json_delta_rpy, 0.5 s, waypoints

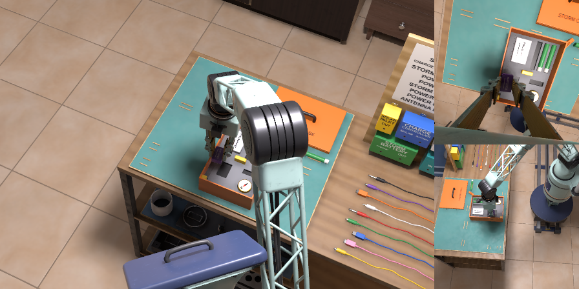R 702 292 948, 1 1 -100, -13 -99 -1, 33. Base. Camera -346 174 2612, 54 6 -84, 18 -98 4

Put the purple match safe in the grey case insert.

{"arm": {"position": {"x": -17.8, "y": -24.2, "z": -11.5}, "rotation": {"roll": -0.4, "pitch": 0.4, "yaw": -6.2}, "grip": 0.14}}
